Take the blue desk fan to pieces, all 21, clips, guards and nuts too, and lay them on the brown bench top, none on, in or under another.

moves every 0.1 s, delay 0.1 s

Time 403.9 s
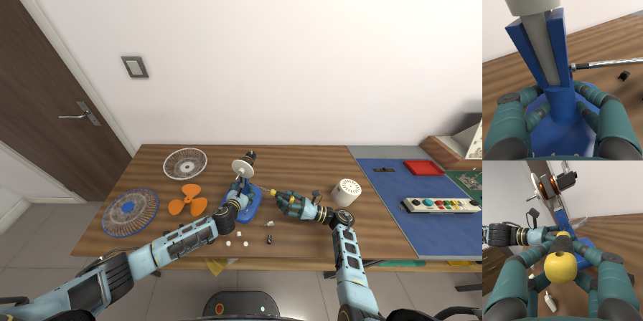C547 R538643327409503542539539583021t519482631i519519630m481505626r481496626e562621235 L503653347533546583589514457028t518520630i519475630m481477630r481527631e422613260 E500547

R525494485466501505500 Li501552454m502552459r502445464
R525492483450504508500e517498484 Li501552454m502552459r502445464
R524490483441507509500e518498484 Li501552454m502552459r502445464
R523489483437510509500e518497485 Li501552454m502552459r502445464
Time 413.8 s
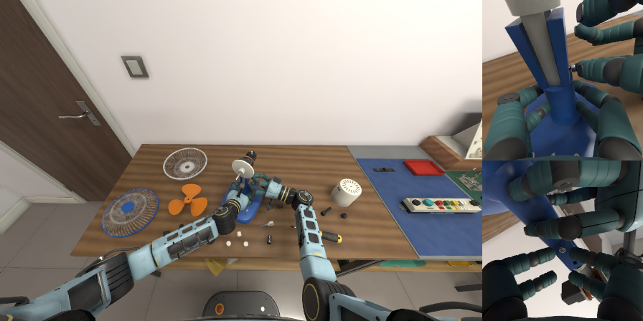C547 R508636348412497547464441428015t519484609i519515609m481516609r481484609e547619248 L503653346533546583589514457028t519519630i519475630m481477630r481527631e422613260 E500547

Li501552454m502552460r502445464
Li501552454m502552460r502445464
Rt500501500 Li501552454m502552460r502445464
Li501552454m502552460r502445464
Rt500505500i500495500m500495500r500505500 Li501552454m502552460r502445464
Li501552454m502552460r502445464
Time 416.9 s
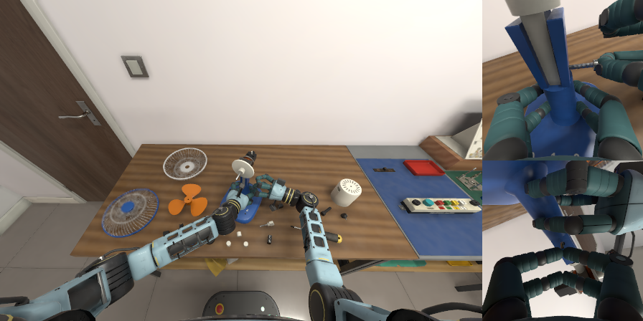C547 R512636345412497546460453421000t519493609i519508610m481505608r481495607e550620245 L503653346533546583589514457028t519519630i519475630m481477630r481527631e422613260 E500547

R525508508500505488500 Li502552454m502552461r502445464
R529515523500509479500e513499509 Li502552454m502552461r502445464
R532521535499511471500 Li502552454m502552461r502445464
R533524540499511468500t500509492i500484485m500488489r500512489 Li502552454m502552461r502445464
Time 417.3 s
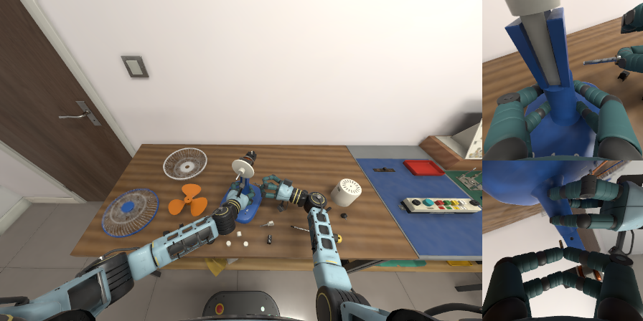C547 R520638347414507550452457423000t519493609i519508610m481505608r481495607e554620245 L503653347533546583589514457028t519519630i519475630m481477630r481527631e422613261 E500547

R534524541498511466500t500510492i500482483m500486488r500514488 Li502552454m502552461r502445464
R534524541497510465500i500481482m500486487r500514487 Li502552454m502552461r502445464
R533524541496509465500i500480480m500485486 Li502552454m502552461r502445464
R531525539496508467500i500482481r500514487 Li502552454m502552461r502445464
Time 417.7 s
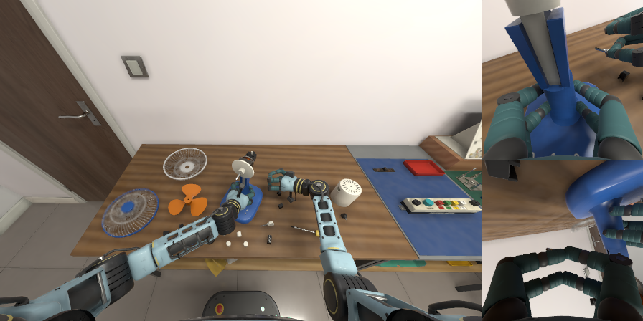C547 R532647360429538559431478431000t519498604i519508611m481505608r481495607e560618252 L503653346533546583589514457028t519519630i519475630m481477630r481527631e422613260 E500547

R524530530497506474500t500508494i500484484r500515486 Li502552454m502552461r502445464
R516532519498504483500m500484486r500516486e499490521 Li502552454m502552461r502445464
R508528508499502491500t500509494i500483483m500484485r500516485 Li502552454m502552461r502445464
R502521502t500509493i500482481m500483484 Li502552454m502552461r502445464
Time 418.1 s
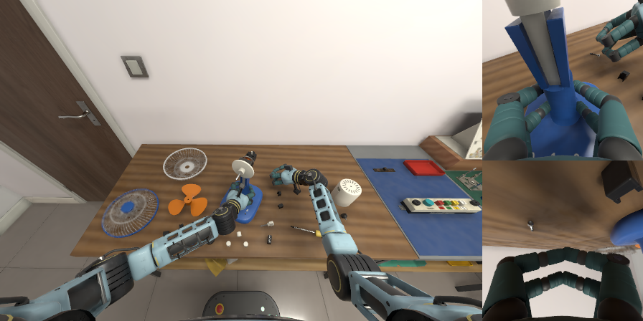C547 R540656370447558561423496436000t519497605i519505609m481505607r481495607e564614261 L503653346533546582589514457028t519519630i519475630m481477630r481527631e422613260 E500547

R502514498i500482480r500517484 Li502552454m502552461r502445464
R502512496t500510492i500481479m500483483r500517483 Li502552454m502552461r502445464
R502508495t500508493i500483481m500484484r500516485 Li502552454m502552461r502445464
Rt500505496i500487486m500488489r500512489 Li502552454m502552461r502445464
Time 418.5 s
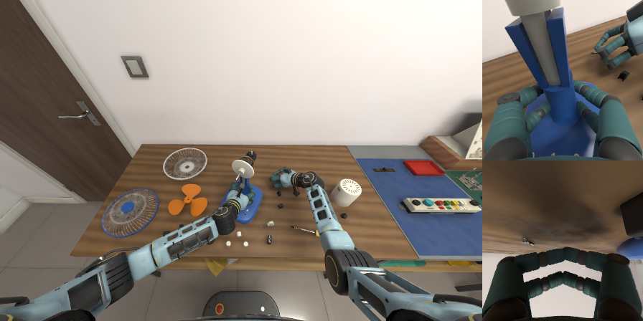C547 R542663371450561561422500437000t519497606i519505610m481505607r481495607e563614263 L503653346533546583589514457028t519519630i519475630m481477630r481527631e422613260 E500547

R501501498t500502498i500491490m500493493r500507493 Li502552454m502552461r502445464
Rt500499500i500496495m500497497r500502497 Li502552454m502552461r502445464
Rt500496502i500501498m500502500r500498500 Li502552454m502552461r502445464
Ri500502498m500502500r500498500 Li502552454m502552461r502445464
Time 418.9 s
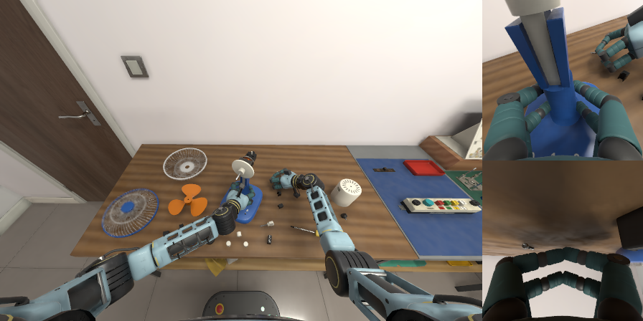C547 R542665371451562561422500437000t519496605i519506610m481505608r481494607e563614262 L503653346533546583589514457028t519519630i519475630m481477630r481527631e422613260 E500547

Rt500496502i500502498m500503500r500497500 Li502552454m502552461r502445464
R500498499t500493502i500506500m500506501r500494501 Li502552454m502552461r502445464
Rt500490501i500509501m500510501r500491501 Li502552454m502552461r502445464
R501498498t500491501i500510501m500509501r500491501 Li502552454m502552461r502445464
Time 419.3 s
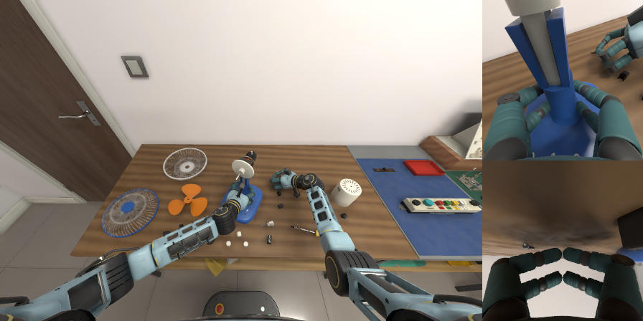C547 R542664371451562561422500437002t519490608i519509608m481509608r481491608e563614262 L503653346533546583589514457028t519519630i519475630m481477630r481527631e422613260 E500547

R500490498t500495501i500506501 Li502552454m502552461r502445464
R500475499i500503500r500497500 Li502552454m502552461r502445464
R499469500t500501500 Li502552454m502552461r502445464
R499477500t500501500i500499500m500499500r500501500 Li502552454m502552461r502445464
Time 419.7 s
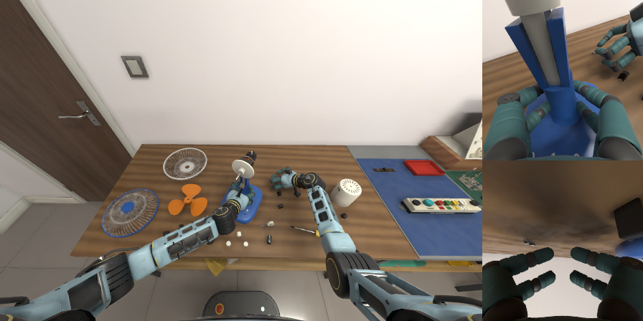C547 R542661371451562561422500437019t519482609i519517610m481518609r481482609e564614261 L503653346533546582589514457028t519519630i519475630m481477630r481527631e422613260 E500547

Rm500499500 Li502552454m502552461r502445464
Li502552454m502552461r503445464
Li502552454m502552461r503445464
R500499500500500500500t500501500m500499500r500501500 Li502552454m502552461r503445464
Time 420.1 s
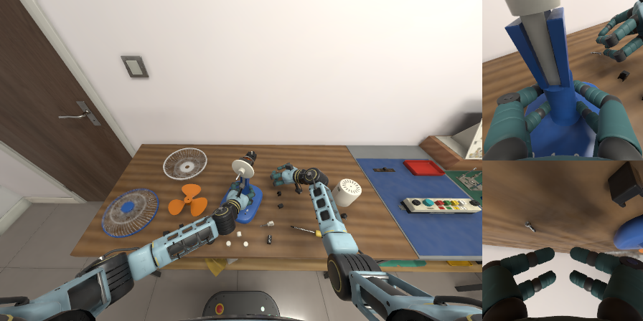C547 R542656371451562561422500437017t519483609i519517609m481517609r481483609e564614261 L503653346533546583589514457028t519519630i519475630m481477630r481527631e422613260 E500547

Rt500501501r500501501 Li502552454m502552461r503445464
Rt500495508i500505507m500505508r500495508 Li502552454m502552461r503445464
Rt500481518i500520518m500520519r500480519 Li502552454m502552461r503445464
Rt500464521i500538522m500538522r500462522 Li502552454m502552461r503445464
Rt500459513i500539515m500539515r500460515 Li502552454m502552461r503445464
Rt500472505i500532505m500532505r500468505 Li502552454m502552461r503445464
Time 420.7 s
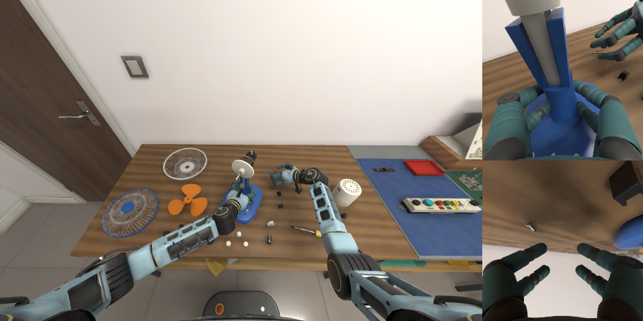C547 R542656371451562561422500437053t519464627i519534626m481534626r481466626e564614261 L503653346533546583589514457028t519519630i519475630m481477630r481527631e422613260 E500547

Rt500485499 Li502552454m502552461r503445464
Rr500492499 Li502552454m502552461r503445464
Li502552454m502552461r503445464
R499497497499501502500t500505500i500494500m500495500r500506500 Lt499465479i502552454m502552461r503445464
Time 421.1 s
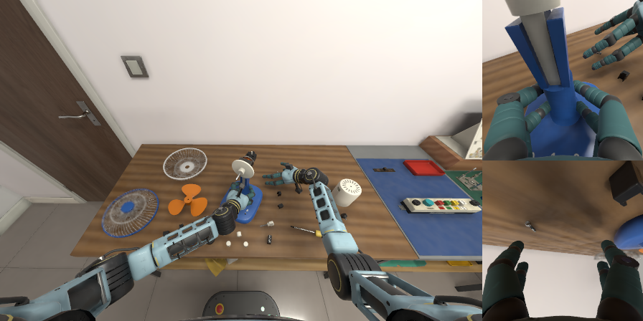C547 R542656371451562561422500437112t519436631i519564631m481564632r481436632e564614261 L503653346533546583589514457028t519519630i519475630m481477630r481527631e422613260 E500547

R492481488492505513500t500513500i500488500m500489500r500512500 Li502552454m502552461r503445464
R485463478485510526500t500512500i500488500m500489500e488507486 Li502552454m502552461r503445464
R480449470479514536500t500511499i500489499m500490499r500510499 Li502552454m502552461r503445464
R479445467475515539500t500505500i500490500m500490500r500510500 Li502552454m502552461r503445464
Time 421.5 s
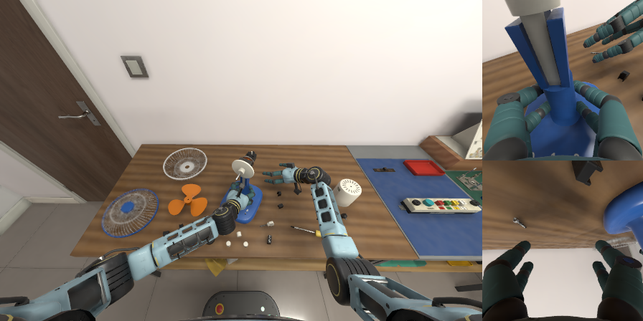C547 R539649367445559559420480444091t519447631i519554631m481555632r481445632e563615259 L503653346533546582589514457028t518519630i519475630m481477630r481527631e422613260 E500547

R478443466472514540500t500505500i500496500m500496500r500504500 Li502552454m502552461r503445464
R477443466470512540500t500504500i500496500m500496500r500505500 Li502552454m502552461r503445464
R477442467469510539500t500504500i500495500m500496500r500504500e474501495 Li502552454m502552461r503445464
R477443466467509538500t500512500i500481500m500482500r500518500 Li502552454m502552461r503445464
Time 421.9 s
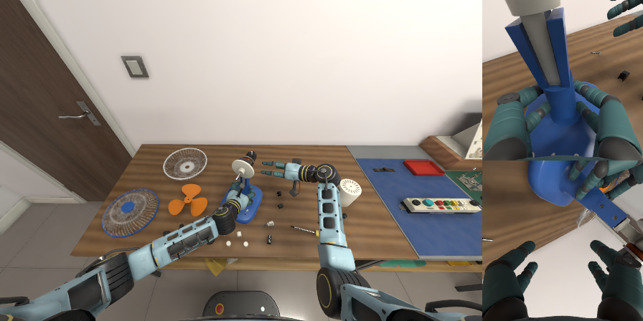C547 R531630356430547553432432471078t519453631i519548631m481549631r481452631e556618253 L503653346533546583589514457028t518519630i519475630m481477630r481527631e422613260 E500547

R477442467466507537500t500503500i500496500m500496500r500504500e480499498 Li502552454m502552461r503445464
R478446468466505534500t500497500i500504499m500502499r500497499e491500497 Li502552454m502552461r503445464
R484461477475502524500t500494500e499500498 Li502552454m502552461r503445464
R492478486i500506500r500495500e501500500 Li502552454m502552461r503445464
